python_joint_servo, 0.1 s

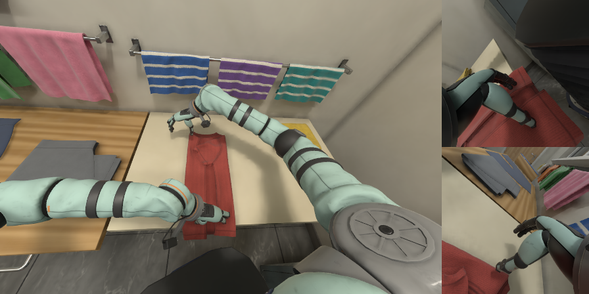R joints 65 43 -38 81 98 -73 -2, 624 -113 822, 3 8 -100, 52 85 9, 67, tips 13 0 105, 18 79 105, 4 79 105. L joints 87 26 -90 116 81 -49 13, 280 -102 755, 0 0 -100, 35 94 0, 73, tips 12 4 105, 18 -82 106, 3 -82 106. Torso joints 160. Base. Head -26 39. Camera 193 -38 1266, 53 -34 -78, -42 -90 10
right.servo_j([1.131, 0.750, -0.667, 1.418, 1.714, -1.270, -0.029])
right.gripper.move(0.067)
right.move_thumb(0.013, 0.000, 0.105)
right.move_index(0.018, 0.079, 0.105)
right.move_middle(0.004, 0.079, 0.105)
left.servo_j([1.523, 0.455, -1.569, 2.023, 1.417, -0.851, 0.228])
left.gripper.move(0.073)
left.move_thumb(0.012, 0.004, 0.105)
left.move_index(0.018, -0.082, 0.106)
left.move_middle(0.003, -0.082, 0.106)
torso.move(0.160)
base.move(0.000, 0.000, 0.000)
head.move(-0.449, 0.681)

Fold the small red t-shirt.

left.servo_j([1.522, 0.453, -1.572, 2.021, 1.419, -0.852, 0.226])
left.gripper.move(0.059)
left.move_thumb(0.013, -0.006, 0.107)
left.move_index(0.018, -0.075, 0.107)
left.move_middle(0.003, -0.078, 0.106)
